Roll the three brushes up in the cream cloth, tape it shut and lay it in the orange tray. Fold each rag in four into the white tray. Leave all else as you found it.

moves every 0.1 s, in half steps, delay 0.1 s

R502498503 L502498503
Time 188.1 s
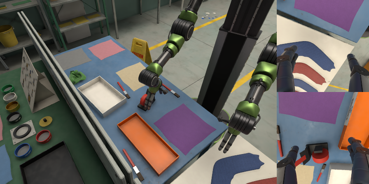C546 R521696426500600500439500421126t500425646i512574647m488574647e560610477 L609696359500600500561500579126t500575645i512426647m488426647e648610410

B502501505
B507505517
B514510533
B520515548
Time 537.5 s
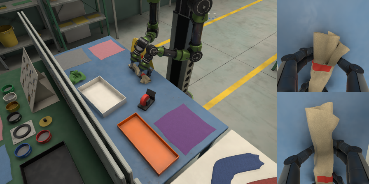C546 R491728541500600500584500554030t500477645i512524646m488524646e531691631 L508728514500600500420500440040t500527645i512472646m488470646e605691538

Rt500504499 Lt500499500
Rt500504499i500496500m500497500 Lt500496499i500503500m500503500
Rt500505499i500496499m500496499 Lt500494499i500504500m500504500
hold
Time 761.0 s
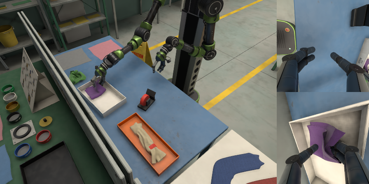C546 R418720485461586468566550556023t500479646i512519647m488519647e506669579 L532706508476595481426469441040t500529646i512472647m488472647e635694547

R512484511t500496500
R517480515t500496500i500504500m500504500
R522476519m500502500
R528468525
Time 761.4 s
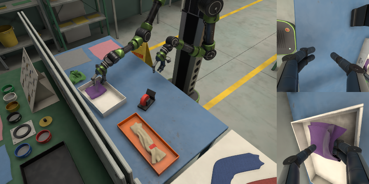C546 R419717487461586468566550556034t500474646i512525647m488525647e508671581 L532706508476595481426469441040t500529646i512472647m488472647e635694547

R532462527
R534454528
R534450528
R532450527
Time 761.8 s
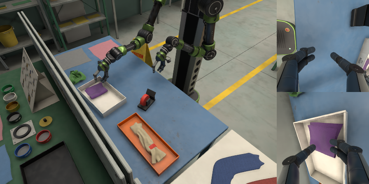C546 R424711491461586468566551555036t500473646i512526647m488526647e512677586 L532706508476595481426469441040t500529646i512472647m488472647e635694547

R527452523
R517468515
hold
R502494503
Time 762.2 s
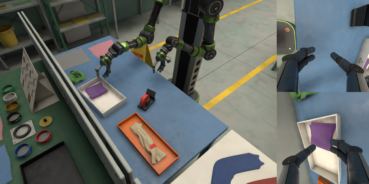C546 R428704495461586468566551555036t500473646i512526647m488526647e515680589 L532706508476595481426469441040t500529646i512472647m488472647e635694547

hold
hold
hold
R501498509501502497500
R501498521501506497500t500499500i500502500m500502500
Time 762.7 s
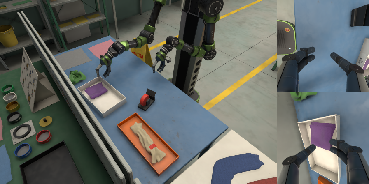C546 R429703495461586468566550556036t500473646i512526647m488526647e515680589 L532706508476595481426469441040t500529646i512472647m488472647e635694547

R501498539503512493500
R501498558505518492500t500497500i500503500m500503500
R500498575507524489500
R500498590509530487500t500496500i500503500m500503500
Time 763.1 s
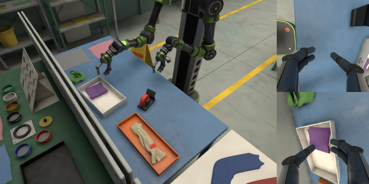C546 R429703501462588471571548552039t500472646i512528647m488528647e516681591 L532706508476595481426469441040t500529646i512472647m488472647e635694547

R499498595508532486500
R498498598508530486500t500497500i500503500m500503500
R500500597508528486500
R500502597508528486500t500497500i500503500m500503500
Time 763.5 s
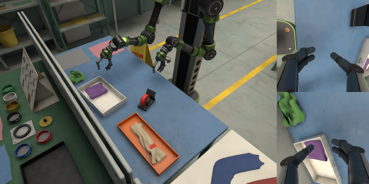C546 R428703518466592482583539539046t500467646i512531647m488531647e517684596 L532706508476595481426469441040t500529646i512472647m488472647e635694547

R501504599506526487500t500498500
R499506600505524485500t500498500i500503500m500503500
R499508600503522486500
R498508598503520486500t500498500i500503500m500503500
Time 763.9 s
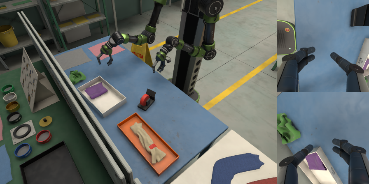C546 R428704533471595489591531529050t500465646i512533647m488533647e518686601 L532706508476595481426469441040t500529646i512472647m488472647e635694547

R500508597504520488500t500498500i500502500m500502500
R500508597504520488500t500497500i500502500m500502500
R500510597504520488500
R500510597502518489500t500498500i500502500m500502500
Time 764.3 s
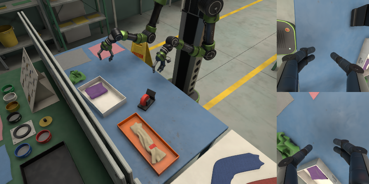C546 R428706552478597495596523516055t500463646i512536647m488536647e519689607 L532706508476595481426469441040t500529646i512472647m488472647e635694547

R500510597501518487500i500502500m500502500
R500510597501518487500t500498500i500503500m500503500
R500512597501518487500
R500514597502518489500t500497500i500503500m500503500
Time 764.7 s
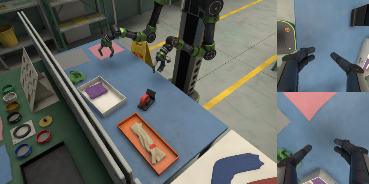C546 R427708569485599497599516506059t500461645i512538647m488538647e520690613 L532706508476595481426469441040t500529646i512472647m488472647e635694547

R501516599502516489500t500498500i500502500m500502500
R503518598502516489500t500498500i500502500m500502500
R503522595501514490500
R505526594501512490500t500498500i500502500m500502500
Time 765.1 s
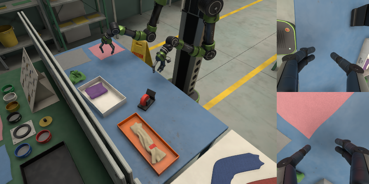C546 R427711585491600499600509497064t500459645i512540647m488540646e521692618 L532706509476595481426469441040t500529646i512472647m488472647e635694547

R504528592502510492500
R503530591500510493500t500497500i500503500m500503500
R504536585500510493500t500498500i500502500m500502500
R504540578500508493500
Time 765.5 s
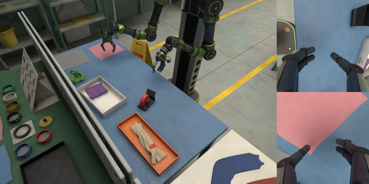C546 R428716601496600500599504490068t500457645i512542647m488542646e524693623 L531706509476595481426469441040t500529646i512472647m488472647e635694547

R503544564501506494500
R503546550501504497500
R503538534501504497500
R502526522
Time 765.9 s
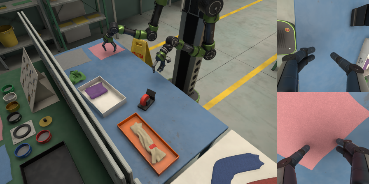C546 R428723611500600500599500487069t500456645i512543647m488543646e526694626 L531706509476595481426469441040t500529646i512472647m488472647e635694547

hold
hold
hold
hold
L507502503497500502500t500501500
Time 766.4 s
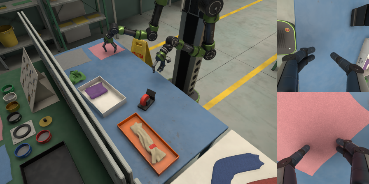C546 R428727614500600500599500486069t500456645i512543647m488543646e527694627 L531706509476595481426469441040t500529646i512472647m488472647e635694547

L510504508494500506500t500502500i500499500m500499500
R501500502 L521508518490500514500
L530510526486500519500t500503500i500497500m500497500
L540516534482500523500
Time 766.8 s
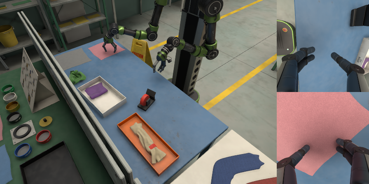C546 R428727614500600500599500486069t500456645i512543647m488543646e527694627 L533707510472593477427464442043t500531646i512471647m488471647e639693547

R499498503 L545520540479502527500t500503500i500496500m500496500
L548524543479504530500
R499500503 L548528543477504531500t500503500i500496500m500497500
R499500503 L548532543477504531500t500503500m500497500
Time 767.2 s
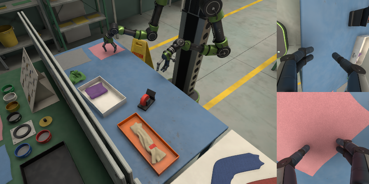C546 R428727614500600500599500486069t500456645i512543647m488543646e527694627 L539710516460586468433448447048t500533646i512468647m488468647e659685542

R499500503 L547536544475502532500t500504500i500497500m500497500
R499500503 L546540542475502532500i500497500m500497500
R499500503 L542544540477502531500t500504500i500497500m500496500
R499502503 L540550536479502530500i500497500m500497500
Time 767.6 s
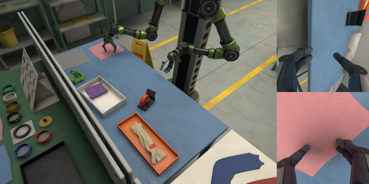C546 R427727615500600500599500486069t500456645i512543647m488543646e527694627 L548717524444570456444429458056t500537646i512464647m488464647e666678520

R500502504 L535556532482500528500
R500502504 L527558528484498524500
L521556522486498519500
L515544516491498513500
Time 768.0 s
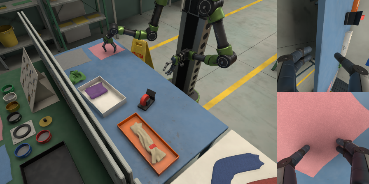C546 R427728615500600500599500486069t500456645i512543647m488543646e527694627 L553726529433555450457416467060t500539646i512462647m488462647e651679501

R501500502 L511530510494498506500
L505516504498498504500
L504508502498500501500
L501502502
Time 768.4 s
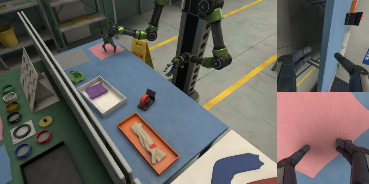C546 R427728615500600500599500486069t500456645i512543647m488543646e527694627 L554731530431549448461413470060t500539646i512462647m488462646e642681499

hold
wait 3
R501500502
R501506502
R501510502
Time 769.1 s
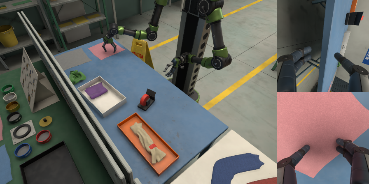C546 R427728615500600500599500486069t500456645i512543647m488543646e527694627 L554731530431550448460413470060t500539646i512462647m488462646e642681500

R501510502
hold
hold
R503506498
R507506493
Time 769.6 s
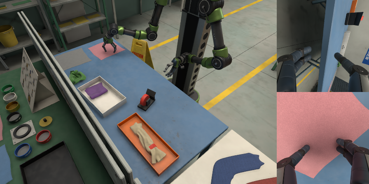C546 R427728615500600500599500486070t500456645i512543646m488543646e526694627 L555731530431550448461413470060t500539646i512462647m488462646e642681500

R513506487m500500501
R519506478m500500501
R524506471499500503500
R531506464
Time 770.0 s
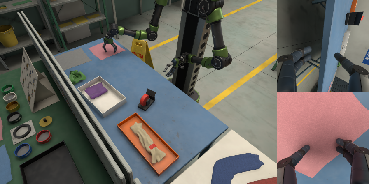C546 R428728614501600500599499486069t500456645i512542646m488542646e527694627 L554731530431550448460413470060t500539646i512462647m488462646e642681500

R536506456
R542506450m500502501
R545506443i500501501
R546506442m500503501
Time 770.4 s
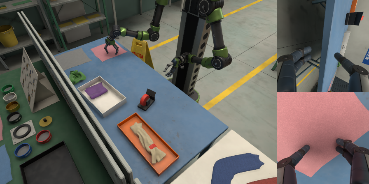C546 R433728606500600500599500486069t500456645i512542646m488541646e531695626 L554731530431550448460413470060t500539646i512462647m488462647e642681500

R548506441
R548508441i500501500
R548508441500502500500
R548506441m500503500
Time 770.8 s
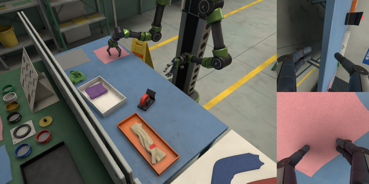C546 R440728598500600500599500486069t500456645i512543647m488542647e535695625 L555731530431550448461413470060t500539646i512462647m488462647e642681500

R548506441i500501500
R548506441i500501500
R546506442
R546506442
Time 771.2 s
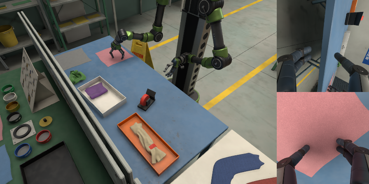C546 R448728586500600500599500485070t500456645i512543647m488543647e538696625 L554731530431550448460413470060t500539646i512462647m488462647e642681500

R549506443
R548506441
R548506441501502502500
R546506442
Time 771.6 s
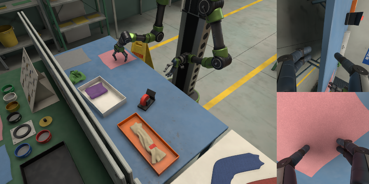C546 R456728577500600500599500485070t500456645i512543647m488543646e540696624 L555731530431550448461413470060t500539646i512462647m488462646e642681500

R546506442
R546506442
R548506441
R549506443m500501501
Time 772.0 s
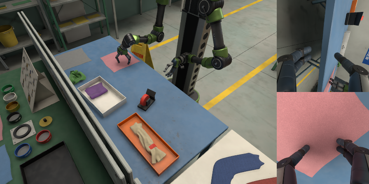C546 R463728568500600500599500484070t500456645i512543647m488543646e540696622 L555731530431550448461413470060t500539646i512462647m488462646e642681500

R549506443
R549506443
R547506444500502500500i500500501
R549506443
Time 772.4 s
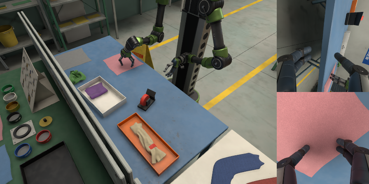C546 R472728557500600500599500484070t500456645i512543647m488543647e540695620 L555731530431550448461413470060t500539646i512462647m488462646e642681500

R547506444
R549506443
R550506445
R550506445i500501500
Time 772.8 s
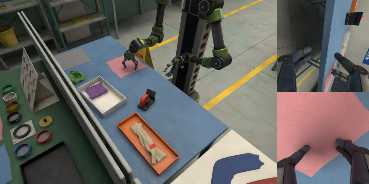C546 R480728547500600500599500483069t500456645i512543647m488543647e539695615 L555731530431550448461413470060t500539646i512462647m488462646e642681500

R550506445501502502500
R550506445
R551506446
R551506446
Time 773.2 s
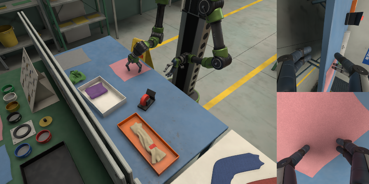C546 R488728537500600500599500483070t500456645i512543647m488543647e539694610 L555731530431550448461413470060t500539646i512462647m488462646e642681500

R552506448i500500499m500502500
R553506450
R557506452
R559504455
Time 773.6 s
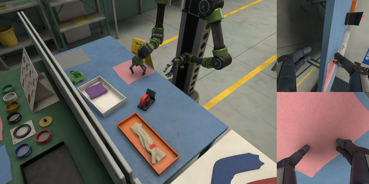C546 R495728529500600500598500483069t500456645i512543646m488542647e540692605 L555731530431550448461413470060t500539646i512462647m488462646e642681500

R561504459m500503501
R564506462i500500501
R564506467
R560506471m500503501
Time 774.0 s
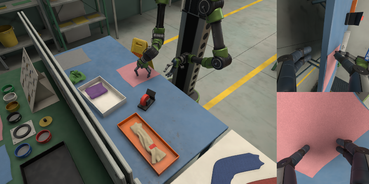C546 R505728521500600500598500483069t500456645i512543646m488542646e542691600 L555731530431550448461413470060t500539646i512462647m488462646e642681500

R552506477m500503501
R545506481i500501500
R535506485
R530506491501502502500i500502500
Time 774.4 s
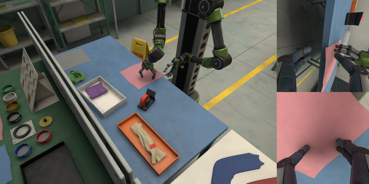C546 R515728516500600500598500483069t500456645i512542647m488543647e544690596 L555731530431550448461413470060t500539646i512462647m488462646e642681500

R518506495
R512506500
hold
hold
